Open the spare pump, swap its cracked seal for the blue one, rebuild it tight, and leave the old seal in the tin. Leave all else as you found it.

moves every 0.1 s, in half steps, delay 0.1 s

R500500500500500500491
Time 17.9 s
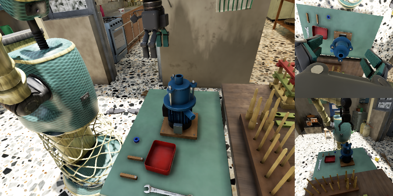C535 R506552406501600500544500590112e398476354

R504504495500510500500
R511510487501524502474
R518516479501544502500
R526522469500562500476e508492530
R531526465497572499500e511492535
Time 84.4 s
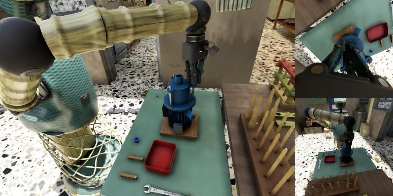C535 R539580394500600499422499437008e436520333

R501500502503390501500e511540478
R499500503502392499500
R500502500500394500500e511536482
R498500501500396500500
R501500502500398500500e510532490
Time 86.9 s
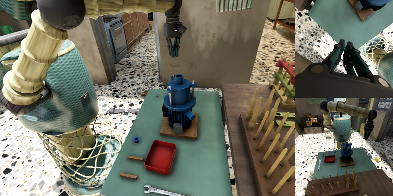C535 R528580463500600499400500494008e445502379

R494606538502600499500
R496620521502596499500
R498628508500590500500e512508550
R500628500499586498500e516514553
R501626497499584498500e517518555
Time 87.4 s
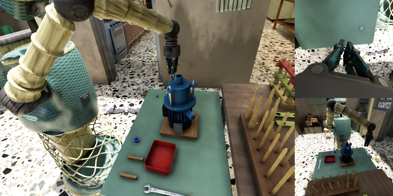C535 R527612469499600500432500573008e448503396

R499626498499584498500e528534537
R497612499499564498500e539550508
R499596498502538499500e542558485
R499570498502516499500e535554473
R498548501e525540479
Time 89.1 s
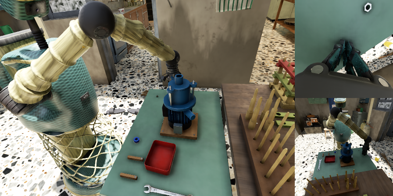C535 R527643469500600500475500597008e459518396

hold
hold
hold
hold
R498478501
R498450501500504500500
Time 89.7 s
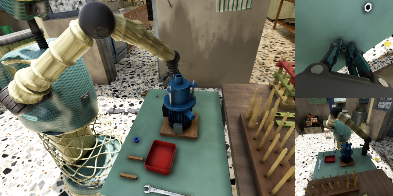C535 R527642469500600500475500597022e458517396

R500416500500518500500e470454496
R500392500498532501500e462442501
R500380500498546501500e452434509
R501376502500558500500e447432516
R503376501500562500500e444436522
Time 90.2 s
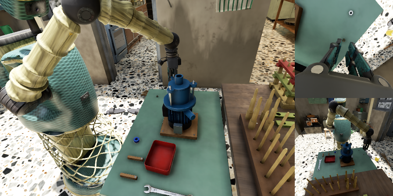C535 R527613469500600500509500600022e447501398

R502378499500562500500e445440524
R498378492500566500500e453452501
R497380479500570500500e456456490
R497394454498576501500e449452494
R495404434498582501500
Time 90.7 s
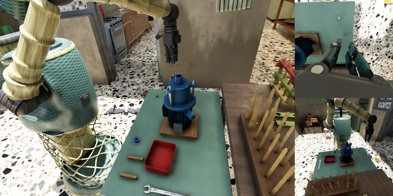C535 R527581463500600499568500574022e432486399

R491430414500580500500
R491450393500578500500
R488476381501572502500e450468473
R487490379500566500500e456474467
R487498379498562501500e462478473
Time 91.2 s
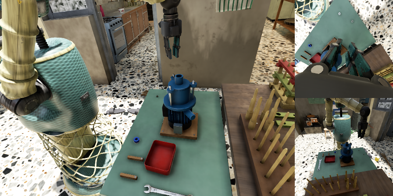C535 R524569435500600500599500512022e417475394

R489500387498556501500e468482479
R492510408498546501500e479488487
R493522435498532501500e489494492
R496538463497518499500e502502499
R497552486497508499500e513508502
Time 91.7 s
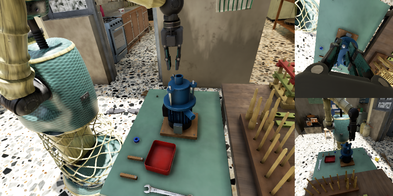C535 R522574413500600500597500474022e412473389

R501550497
R501538502
R500520500
R500508500
hold
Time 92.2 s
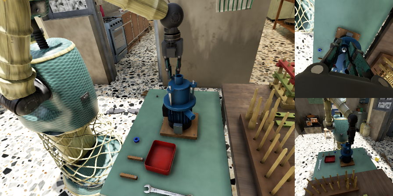C535 R522582413500600499596500473022e415474390

hold
R500502500501500502478
R500500500
hold
hold
hold
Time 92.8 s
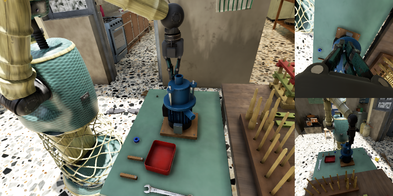C535 R522582413500600500596500473008e415475390

hold
hold
R498498501500476500500
R499498503500448500500
R499498503500420500500e511518430
R499498503501402502500
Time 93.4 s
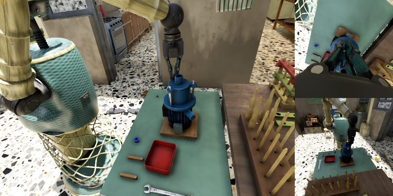C535 R522582413500600499600500508008e416476382

R501498502503394501500
R499498503503390501500e519536411
R499498503503392501500
R499498503504394503500e520544420
R499498503502392503500
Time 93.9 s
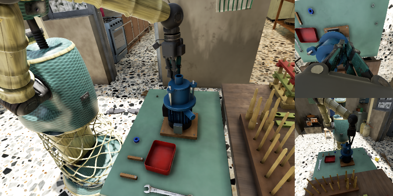C535 R522582413500600499547501588008e421485361

R499498503503392501500e523550430
R499498503503392501500
R499498503503392501500e521554440
R499498503503392501500
R499498503503392501500e523554451
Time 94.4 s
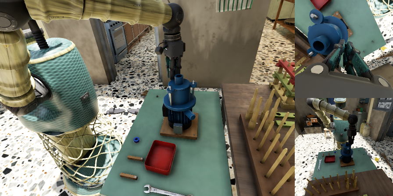C535 R522582412500600499449501586008e426498345

R499498503501394502500
R499498503501394502500e521550460
R499498503501394502500
R499498503503392501500e522552465
R499498503503392501500
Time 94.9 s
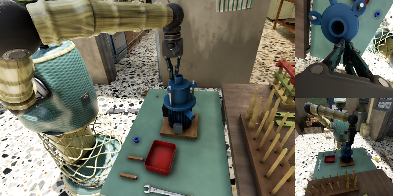C535 R522582412500600499400500504008e431511335

R499498503501394502500e519550473
R499498503501394502500
R499498503503392501500e518546479
R499498503503392501500e517546481
R499498503501394502500e516544484
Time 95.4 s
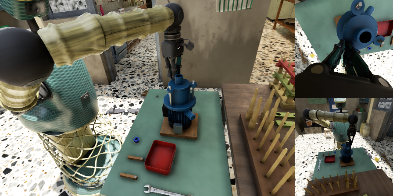C535 R522582412500600499444499417008e436523329

R499498503501394502500
R499498503501400502500e515540487
R499498503503438501500
hold
hold
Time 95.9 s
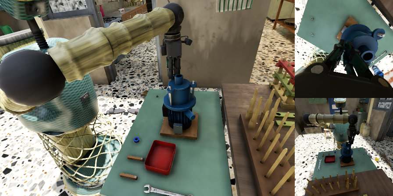C535 R522582412500600500508500400008e439531326

hold
R498500501500500500500
hold
hold
hold
R500500500
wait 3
R499498503500506500510
R499498503500516500500
R499498503498534501500
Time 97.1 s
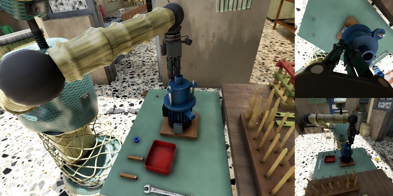C535 R522582413500600500502500400018e438531326

R501498502498554501500e495482507
R501498502500578500500
R500500500500596500500e485466511
R498500501499606498500
R500500500499608498500e484458516
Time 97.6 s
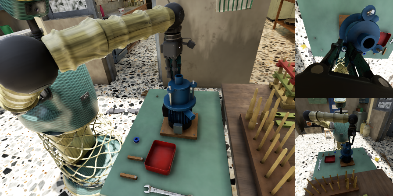C535 R522582413500600499433500426018e435522330

R500498500500608500500
R500500500500610500500e484458520
R500498500499608498500
R498498501499608498500e482456526
R498498501500608500500
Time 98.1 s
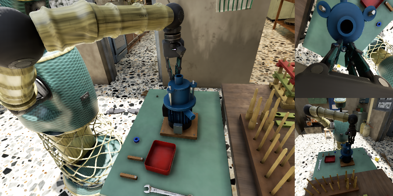C535 R522582413500600499402500519018e431510336

R500500500500606500500e484456532
R502498499500608500500
R501498502500608500500e482452542
R499498503497608499500e481454545
R500500500497608499500
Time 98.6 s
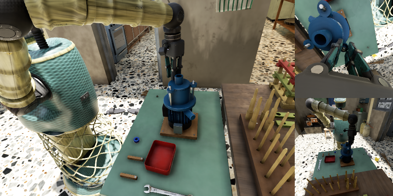C535 R522582413500600499464500593018e426497346

R500500500500608500500
R500498500500608500500e480454555
R500500500500608500500
R500500500499608498500e480456566
R498500501497610499500
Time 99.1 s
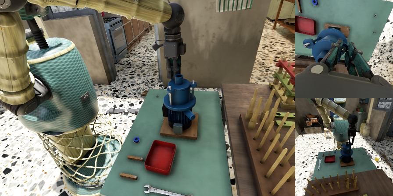C535 R522582413500600500561500579018e420485362

R498500501500608500500e482462574
R500498500500608500500e484468573
R501500497500608500500
R500500500497608499500e484474587
R499500503497602499482
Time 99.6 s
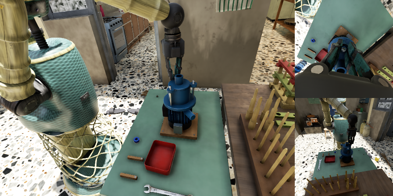C535 R522582413500600500599500490018e416476384

R500498500500570500500
R499498498500530500500
R500498500500486500500
R500498500500452500500
R501498502502420499500e510514428
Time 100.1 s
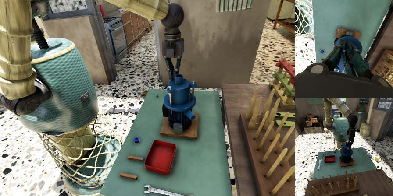C535 R522582413500600499597500474008e415475389

R498498501502398499500
R500498500503390501500e516530406
R499498503501390502500e518538405
R499498503503390501500
R499498503503388501500
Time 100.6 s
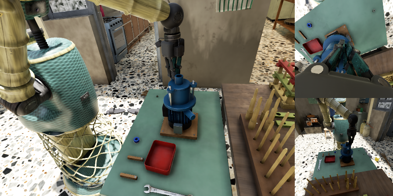C535 R522582413500600499574501567008e419483366

R501498502503388501500e522548421
R501498502502390503500
R501498502502390503500e524554432
R499498503503388501500
R499498503503388501500e520554441
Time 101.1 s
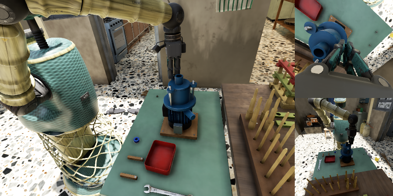C535 R522582412500600499478501598008e425495348

R499498503503390501500
R501498502503390501500e521554452
R501498502503390501500
R501498502503390501500e521554460
R501498502501388502500
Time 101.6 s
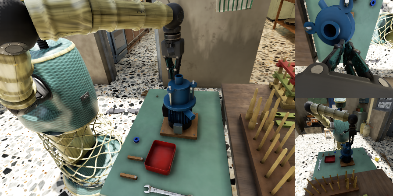C535 R522582412500600499405500531008e430509336

R501498502501388502500e519552469
R499498503503388501500
R501498502503392501500e518548474
R501498502503394501500
R501498502503394501500e516544480
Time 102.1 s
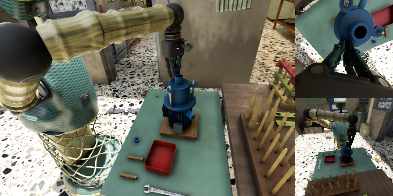C535 R522582412500600499425499434008e435521330

R501498502503394501500e515546482
R500498500503394501500e515542485
R501498502503396501500e515542487
R501498502500426500500
R501498502500470500500
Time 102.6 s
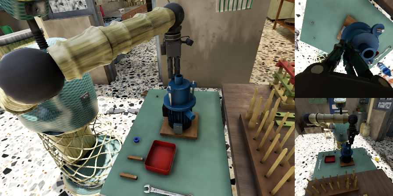C535 R522582412500600499505499400008e439531326

hold
hold
R500498500500508500510
R500498500500516500500
R500498500500534500500e497492502
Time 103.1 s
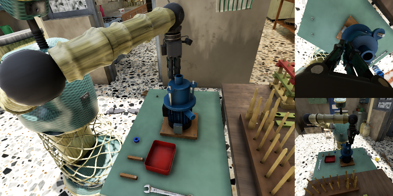C535 R522581412500600499503499400018e439531326

R499500503500554500500
R499500503500578500500e491474508
R498498501499598498500
R500500500499606498500e485460513
R500500500500608500500
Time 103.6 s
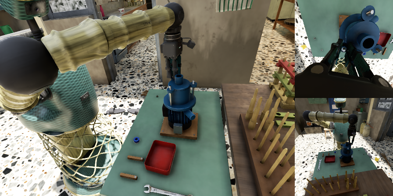C535 R522581412500600500433500426018e436523329

R500500500500608500500e485460518
R500498500500608500500
R498498501500610500500e483456523
R498498501497608499500
R500500500497608499500e483456530
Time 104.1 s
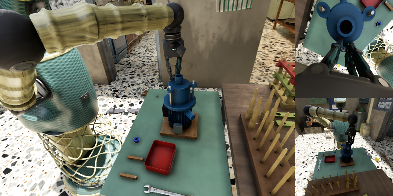C535 R522582412500600500402500518018e431511335

R501500502500608500500
R500500500500608500500e482454533
R500498500499608498500
R499498503499608498500e481452543
R500500500500610500500
